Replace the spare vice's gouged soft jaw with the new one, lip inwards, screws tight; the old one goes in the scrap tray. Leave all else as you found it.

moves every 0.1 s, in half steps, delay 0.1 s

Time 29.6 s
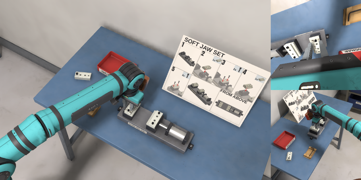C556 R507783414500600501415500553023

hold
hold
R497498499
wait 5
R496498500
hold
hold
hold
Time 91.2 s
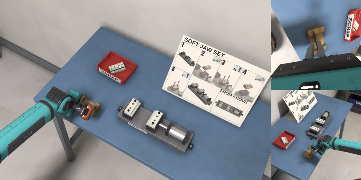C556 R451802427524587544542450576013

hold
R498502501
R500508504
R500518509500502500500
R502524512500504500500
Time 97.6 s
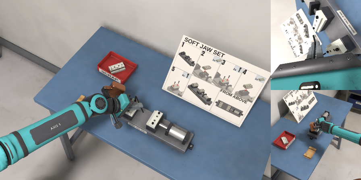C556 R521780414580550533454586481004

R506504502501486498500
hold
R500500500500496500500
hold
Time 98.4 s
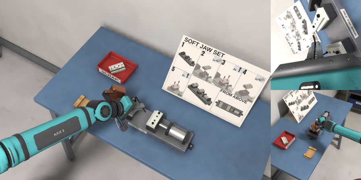C556 R522781415577550540456587477004

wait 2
R498498499
R498500499
R498504499
R496506498500502500500
R491506495499512502500
R486504493499526502500
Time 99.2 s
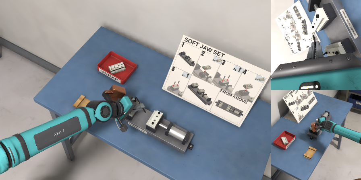C556 R522782415577550540455587478004

R482502491498534499500
R480500491498538499500
R479498492500538500500
R479496493500540500500
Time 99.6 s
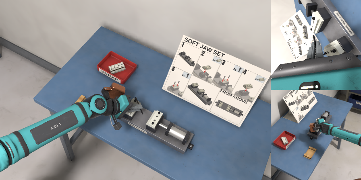C556 R520782413583550525452586486004

R479496495500538498500
R480496496500536498500
R484496498500526500500
hold
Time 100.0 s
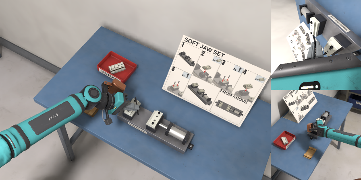C556 R517782413587549506451587497004

hold
R496498498
hold
hold
hold
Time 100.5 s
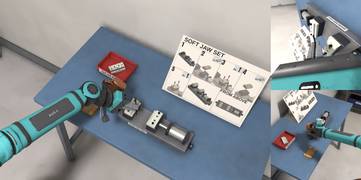C556 R516782413587550502450587499004

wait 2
R490498498500514500500
R482498500500528500500
R476498500500540500500
R474498501502544500500
R474500502502544502500
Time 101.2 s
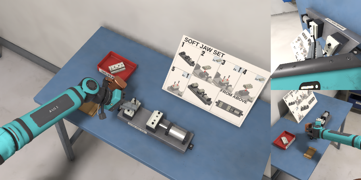C556 R514782412586549489451587506004

R474500504502544502500
R475500506502542502500
R475500507502542499500
R476500509503542501500
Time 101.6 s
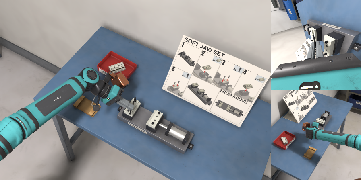C556 R510782413581550468454587518004

R476498510501540502500
R482498509501530502500
hold
hold
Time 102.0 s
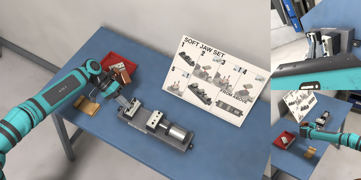C556 R508782414572549452458587527004

hold
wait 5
R497498502
R498498501502496499500
R502498499502490499500
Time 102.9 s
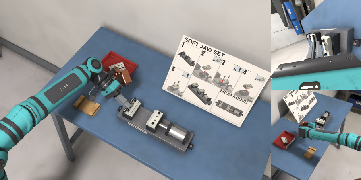C556 R507782414571550451459587527004

R505498497500484500500
R505498497500484500500
R505496497500488500500
hold
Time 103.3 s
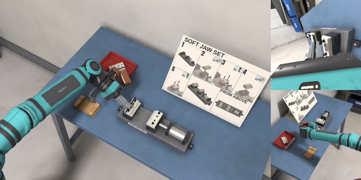C556 R508782414575549456457587524004

R501496497
R499488498
R499478498502496499500
R500470496502488504500
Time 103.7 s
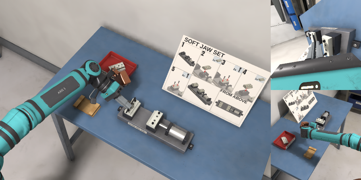C556 R508782414576549457456587523004

R502468492504478507500
R508474480505462513500
R511480471505448515500
R514486464505434513500
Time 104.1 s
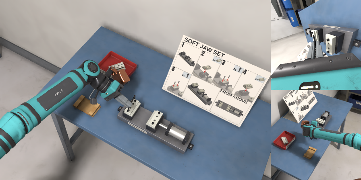C556 R509777412578554469449584518004

R513490462507426508500
R513496463506422501500
R510498463505424493500
R508502464506432488500
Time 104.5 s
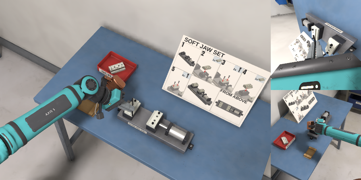C556 R512777406581558503442582497004

R507506469505444486500
R504510478505460487500
R501510488503474490500
R500508494500486494500
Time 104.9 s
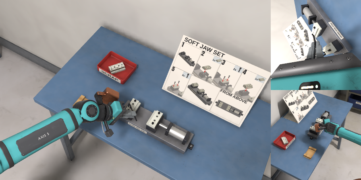C556 R513778402580552530451586483004

hold
R499500497501496498500
hold
hold
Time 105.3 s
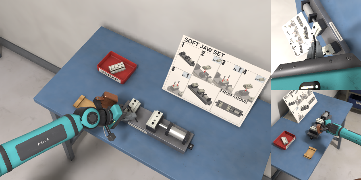C556 R513779401580550534454587481004

R498496499500500500500
hold
hold
hold
R499500497500502500500
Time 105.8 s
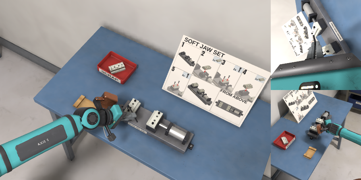C556 R513779401580550534454587481004

R499502497498504499500
R499504497496506498500
R499504497494510500500
R499504497
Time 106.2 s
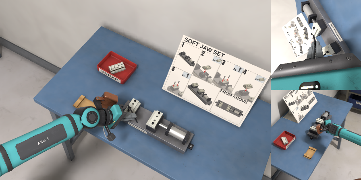C556 R514780401581550531453586481004

R499504497496506498500
R499502497498504499500
hold
hold
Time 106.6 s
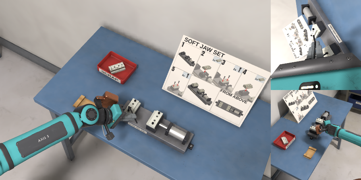C556 R514781401582551527453586480004

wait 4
R496500498
hold
R496504498
R497504497500502500500
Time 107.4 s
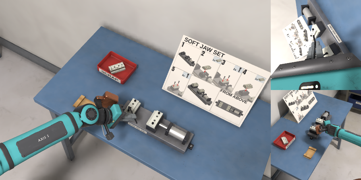C556 R513781401582551527453586481004

R493506495500514500500
R487504495500526500500
R481500493500534500500
R479498493500538500500
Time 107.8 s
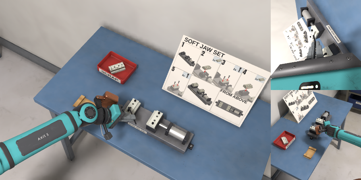C556 R512782400584551520451586485004

R479498494502538501500
R479498495502538500500
R478498496502538500500
R478498498500536502500
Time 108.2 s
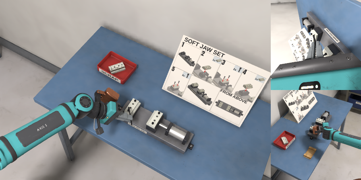C556 R509782399586550501450586496004

R484498497500526502500
hold
R494498498502506500500
hold
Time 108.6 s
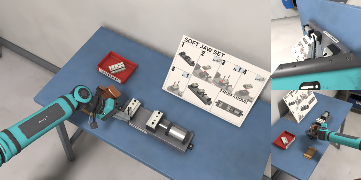C556 R507782399585551489449586502004

hold
hold
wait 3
R488498499500516500500
R480498501500530500500
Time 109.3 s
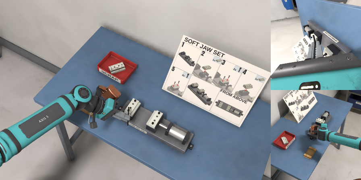C556 R507782399585551488449586503004

R474498502500540500500
R474500503502542502500
R474500505502542502500
R475500506502544501500
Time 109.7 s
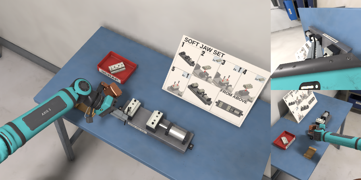C556 R504782400581550470451586514004

R473500508503544501500
R474500510503544501500
R475500512503544501500
R477500512503540501500
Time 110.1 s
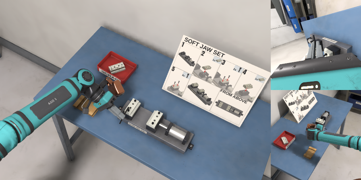C556 R500782401571551451456586525004

R483500511503530501500
hold
hold
hold
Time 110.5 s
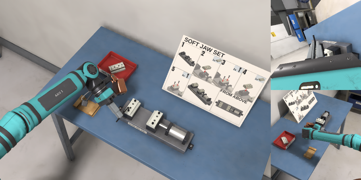C556 R499782402563551441460586532004

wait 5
R495500504503500500500
R497500503503496500500
R502498499502490499500
R505498496500484500500
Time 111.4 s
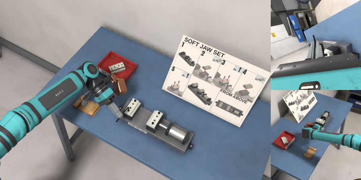C556 R499782401563551441460586531004

R506498495500484500500
R504498495500486500500
R502498496
R501496497
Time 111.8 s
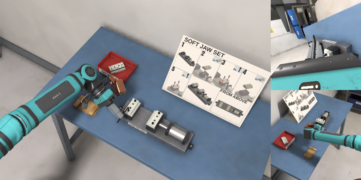C556 R499782401568550446458586528004

R499490498
R497482499503500501500
R491474504511502498500
R479470509521504498500
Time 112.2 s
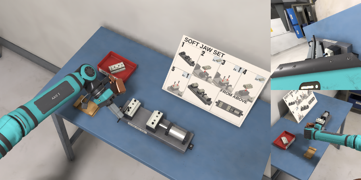C556 R499780401568551447458586529004

R462474519533510499500
R446482529547514499500
R434494538558518502500
R428498540564522502500
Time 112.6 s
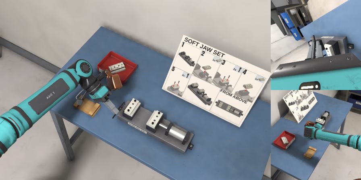C556 R492778405565562456461577551004

R426502542568524503500
R426504543570528506500
R426508542570530509500
R428508540569530511500
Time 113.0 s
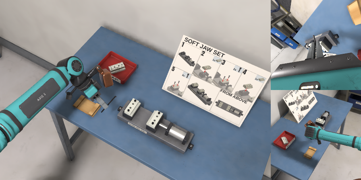C556 R480778413558577474470550581004

R430512540567532514500
R431514541566534516500
R432518540563534518500
R433524539563536521500
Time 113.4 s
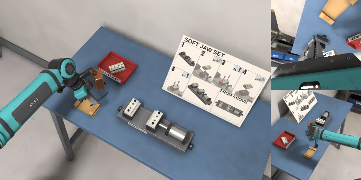C556 R468781420549587495485514598004

R436530537561536524500
R440538536562536527500
R446548533559536529500
R452558530558536532500
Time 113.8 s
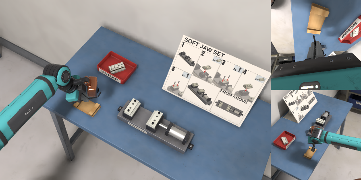C556 R458787426537591517506479598004

R461566524554536533500
R472570518553534534500
R482568512545530532500
R490560507537526529500
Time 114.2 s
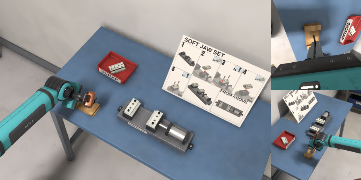C556 R453798430526589538531455584004

R493544505526518520500
R496530502517512514500
hold
R499506498
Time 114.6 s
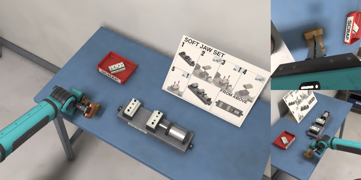C556 R452805431521586547542449575004

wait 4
R499498498
hold
hold
R499502498503500501500
R499504498504500502500
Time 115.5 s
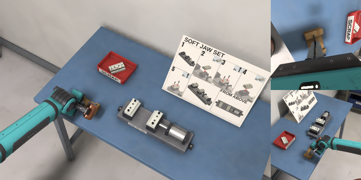C556 R452805431520586547543449575004

R497508499505498504500
R497508499505498504500
R497512499505498504500
R499514498
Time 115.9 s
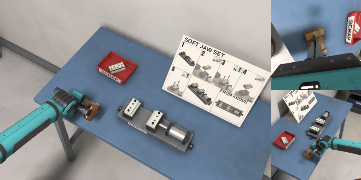C556 R452807431518585549543448574004

R499514498
R499510498
R499506498
hold
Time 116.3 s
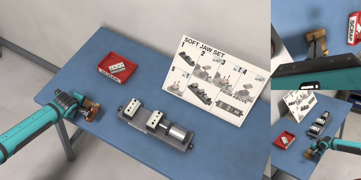C556 R452809431517584551544447573004

hold
R499504498498498501514
R499504498498498501510
hold
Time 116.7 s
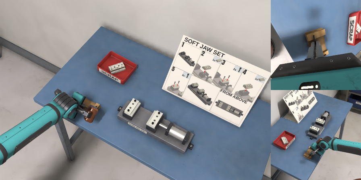C556 R452809431517585551543448573018

hold
hold
R500492496
R498486492
R495474484
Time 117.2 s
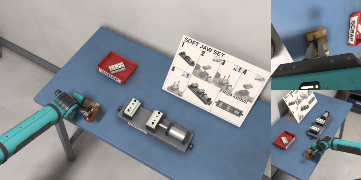C556 R452809431516585550543448574014

R493464481
R493466481
R494472485
hold
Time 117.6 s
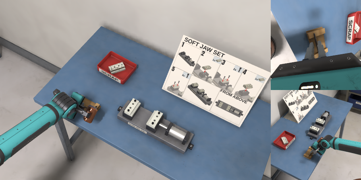C556 R451804428516585550543448574014

hold
R498496497
hold
hold
R498494497497500499540
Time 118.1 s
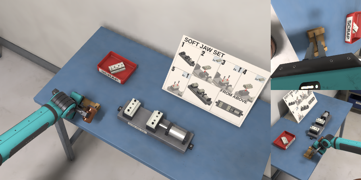C556 R451803427516585550543448574014

R498488497494500501540
R498478492489500504540
R497466490481500507532
R495452487473500509500
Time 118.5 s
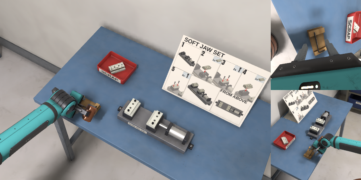C556 R450800426515588546544453576080

R493442483467500510500
R494434481463500512500
R493430479459500514500
R493428479459500513500
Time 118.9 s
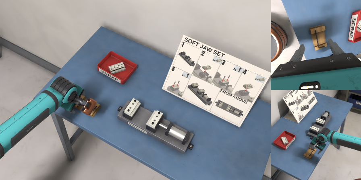C556 R449791424509596527546472584080

R493428479459500513500
R494436481466500512500
R495446482470500512500
R496462489479500507500
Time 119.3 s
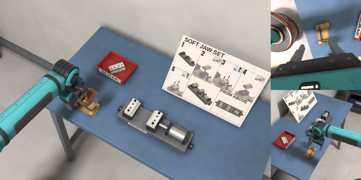C556 R448780421502600507548492588080

R497474490485500506500
R497486495
R498492496
hold
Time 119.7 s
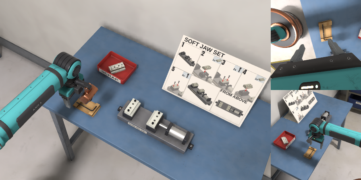C556 R448777420500600501548499588080

hold
hold
hold
hold
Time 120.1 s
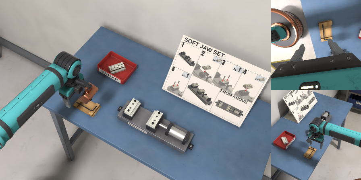C556 R448777420500600501548500588080

hold
hold
hold
hold
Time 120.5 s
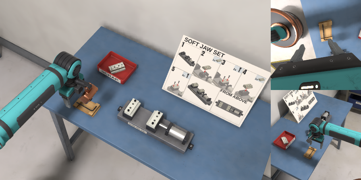C556 R448777420500600501548500588080

done
